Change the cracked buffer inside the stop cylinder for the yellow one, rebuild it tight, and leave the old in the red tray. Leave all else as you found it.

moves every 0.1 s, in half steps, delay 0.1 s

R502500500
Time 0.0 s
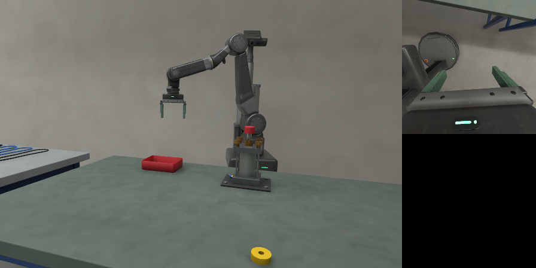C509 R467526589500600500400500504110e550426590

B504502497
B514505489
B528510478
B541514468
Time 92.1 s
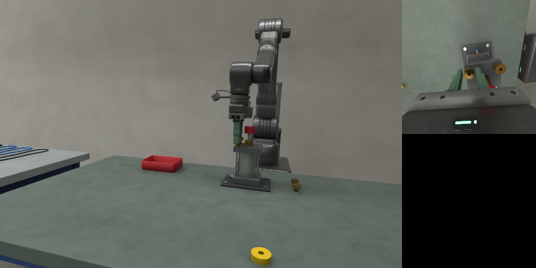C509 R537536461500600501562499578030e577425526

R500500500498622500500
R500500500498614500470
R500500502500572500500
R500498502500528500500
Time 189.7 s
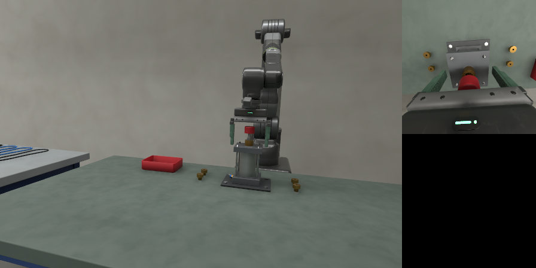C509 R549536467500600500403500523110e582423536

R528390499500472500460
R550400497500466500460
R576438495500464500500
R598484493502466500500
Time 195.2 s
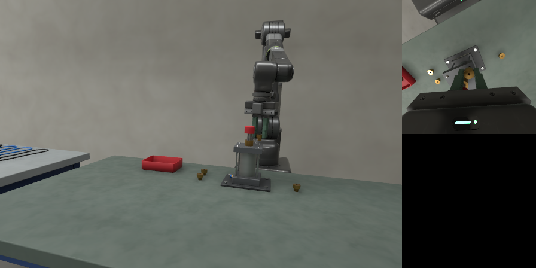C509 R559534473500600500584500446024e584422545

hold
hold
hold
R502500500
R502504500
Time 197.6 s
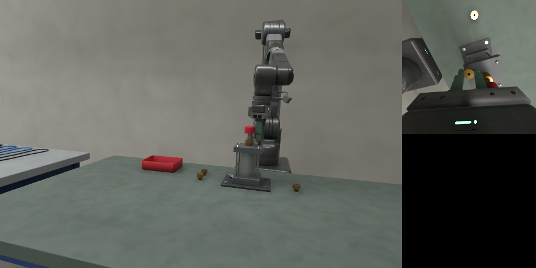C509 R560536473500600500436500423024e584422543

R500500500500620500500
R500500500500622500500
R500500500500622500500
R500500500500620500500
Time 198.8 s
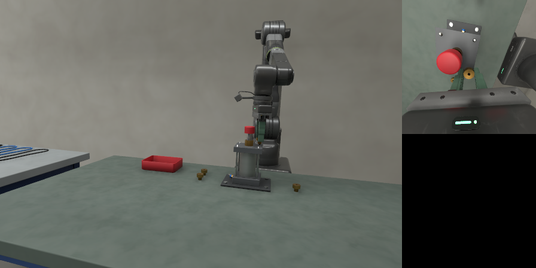C509 R560536473500600500535500594024e584422543

R500500500500622500500
R500500500500622500500
R500500500500612500510
R500500500500570500506
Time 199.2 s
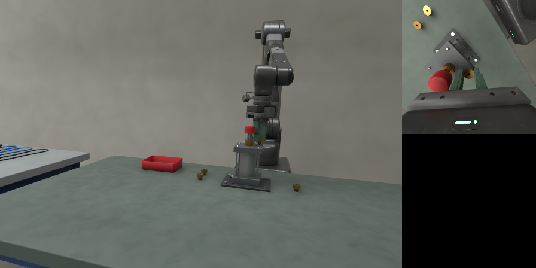C509 R560536473500600500590500543024e584422543

R500500500500526500500
hold
hold
R500500502500500500500
R500500502500492500500
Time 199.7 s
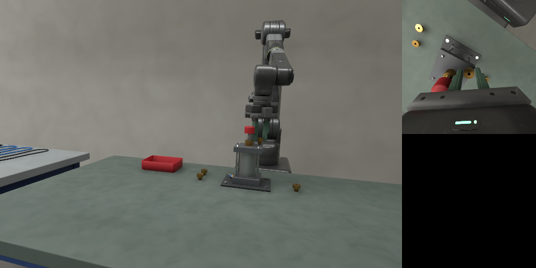C509 R560536473500600500595500533030e584422543

R500500500500450500500
R500500500500406500500
R500500500500384500500
R500498502500380500500
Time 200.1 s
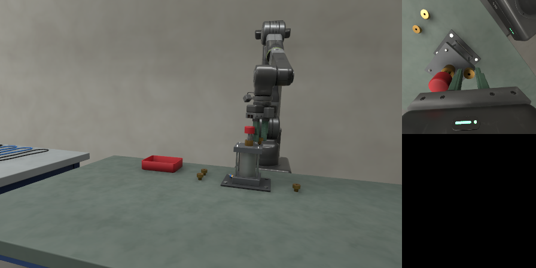C509 R560536473500600500570500571030e584422543

R500498502500378500500
R500500500500378500500
R500500500500380500500
R500500500500380500500
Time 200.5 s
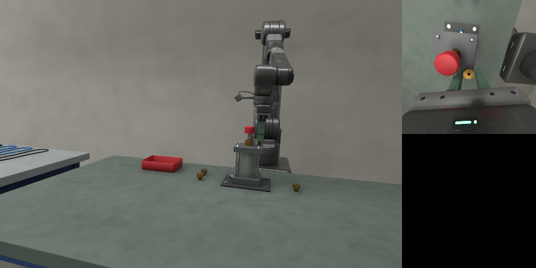C509 R560536473500600500477500597030e584422543

R500500500500380500500
R500500500500380500500
R500500500500378500500
R500500502500378500500
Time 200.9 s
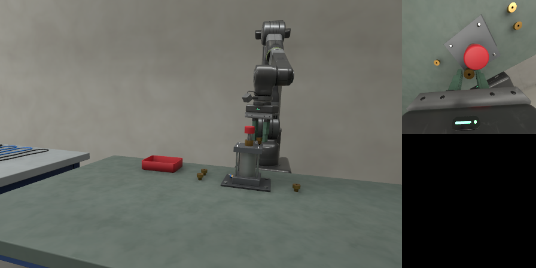C509 R560536473500600500410500543030e584422543

R500500502500380500500
R500498500500380500500
R500498500500380500500
R498500500500378500500
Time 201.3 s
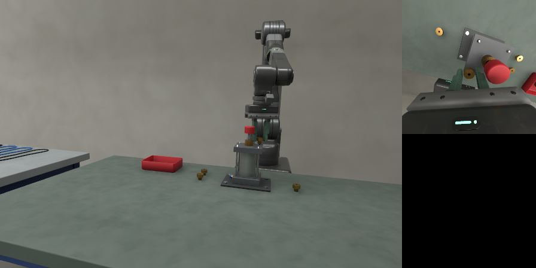C509 R560536473500600500406500467030e584422543

R498500500500378500500
R500500500500380500500
R500500502498380500500
R500500502498378500500
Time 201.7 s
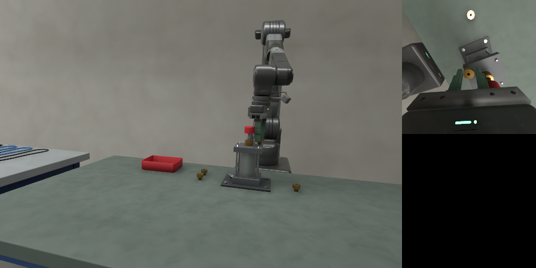C509 R560536473501600500478500402030e584422543

R500498500500378500500
R500498500500380502500
R500500500500380500500
R500500502500388500470
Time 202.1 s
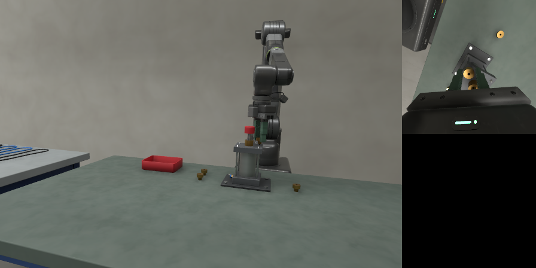C509 R560536473500600500553500415030e584422543

R500500500500428500500
R500500500500470500500
hold
hold
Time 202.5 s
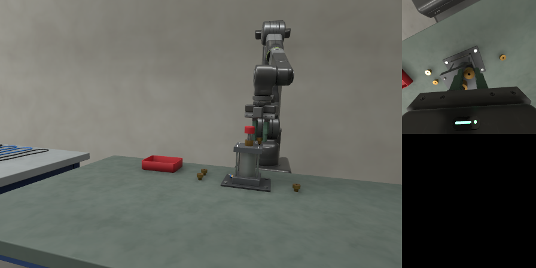C509 R560536473500600501585500447024e584422543

hold
hold
R500500500500550500500
R500500500500600500500
R500500502500620500500
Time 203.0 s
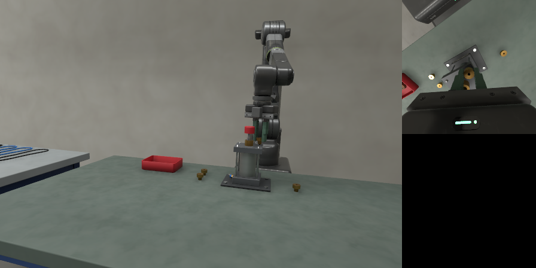C509 R560536473500600501560500420023e584422543

R500500502500620500500
R500500502500622500500
R500500502500622500500
R498500502500620500500
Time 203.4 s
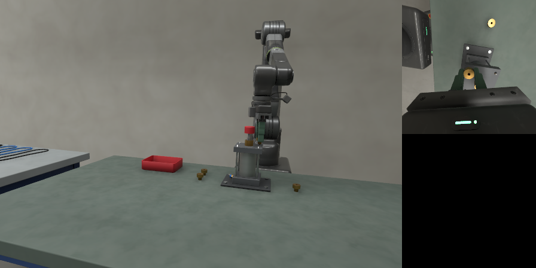C509 R560536473500600500475500403023e584422543

R498500502500620500500
R498500502500622500500
R498500502500622500500
R500500502500622500500
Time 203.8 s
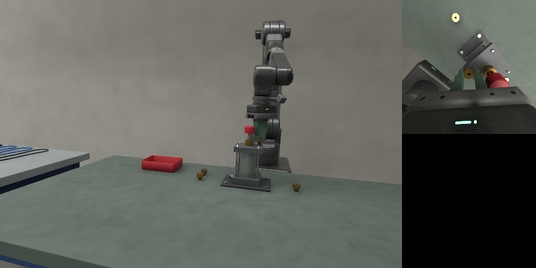C509 R560536473500600500409500459023e584422544

R500500502500620500500
R500500502500620500500
R498500502500622500500
R498500502500622500500
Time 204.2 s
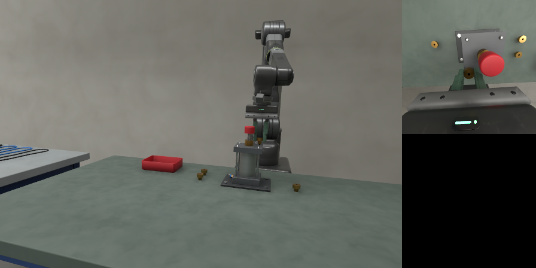C509 R560536473500600499411500545023e584422544

R500500502500622500500
R500500502500620500500
R500500502500620500500
R500500502500622500500
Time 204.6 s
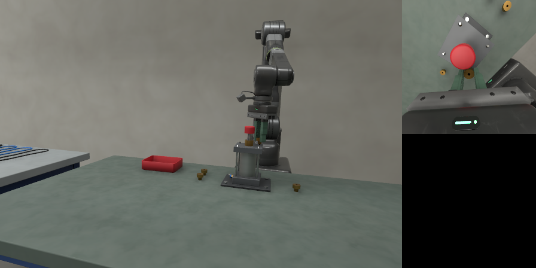C509 R560536473500600500491500600023e584422544

R500500502500622500500
R500500502500620500500
R500500502500620500500
R500500502500622500500
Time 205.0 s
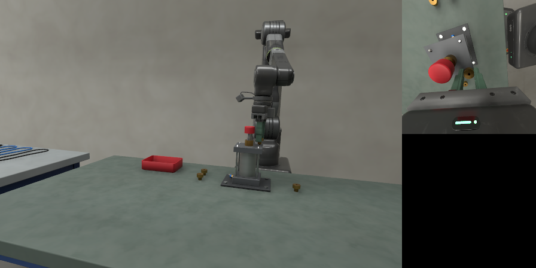C509 R560536473500600500564500577023e584422543

R500500502500614500510
R500500502500572500507
hold
R500500502500504500500
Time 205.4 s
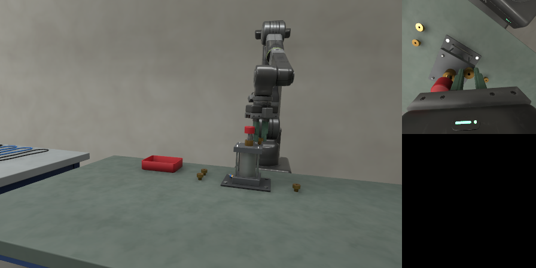C509 R560536473500600500595500533033e584422543

R500500500500492500500
R500500500500450500500
R498500500500404500500
R498500500500384500500
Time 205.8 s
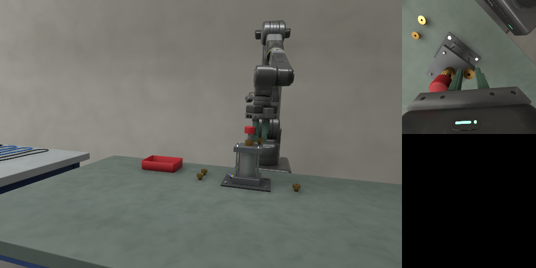C509 R560536473500600500577500564030e584422543

R500500500500380500500
R500498502500378500500
R500498502500378500500
R500500500500380500500
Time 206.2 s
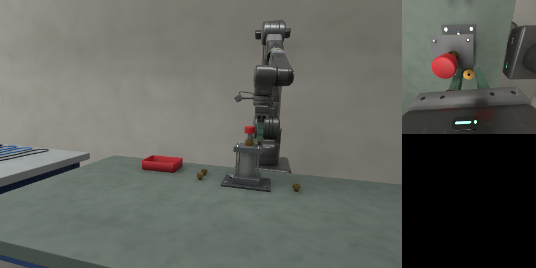C509 R559536473499600500487500599030e584422544

R500500500500380500500
R500500500500380500500
R500500500500380500500
R500500500500378500500
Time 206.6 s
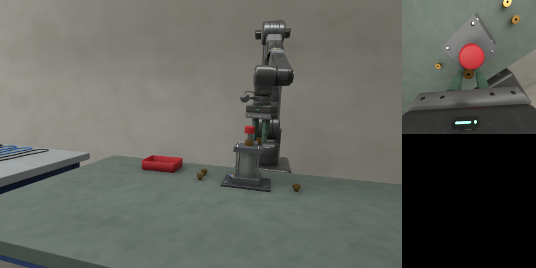C509 R560536473500600499421500562030e584422544

R500500500500378500500
R500500500500380500500
R500500500500380500500
R500498502500380502500
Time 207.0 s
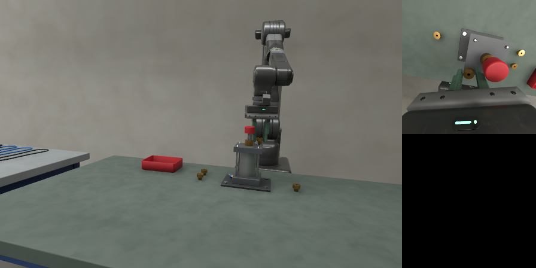C509 R560536473501600500403500477030e584422543

R500498502500378502500
R500500500500378500500
R500500500500380500500
R500500500500380500500
